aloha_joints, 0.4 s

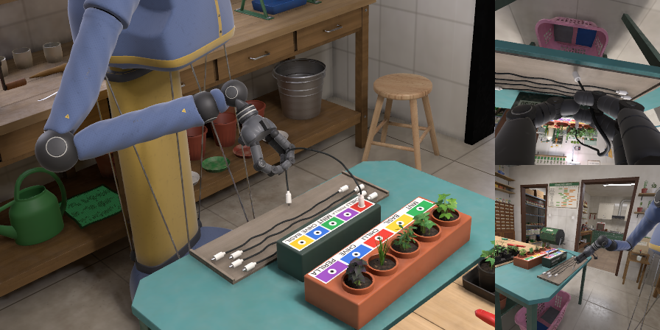R joints -2 48 -36 136 24 -82 -48, 592 -301 883, 65 -16 -74, 21 98 -3, 0, tips 0 -8 157, 15 4 159, -15 4 159. Torso joints 796. Base. Camera 1500 -1843 1878, -49 73 -47, 85 52 -7
[-0.043, 0.844, -0.623, 2.377, 0.412, -1.429, -0.841, 0.00, 0.000, -0.008, 0.157, 0.015, 0.004, 0.159, -0.015, 0.004, 0.159, 0.796, 0.000, 0.000, 0.000]

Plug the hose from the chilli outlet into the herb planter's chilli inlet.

[0.177, 1.013, -0.941, 2.414, 0.294, -1.449, -0.459, 0.00, 0.000, -0.004, 0.156, 0.015, 0.001, 0.157, -0.015, 0.002, 0.157, 0.797, 0.000, 0.000, 0.000]
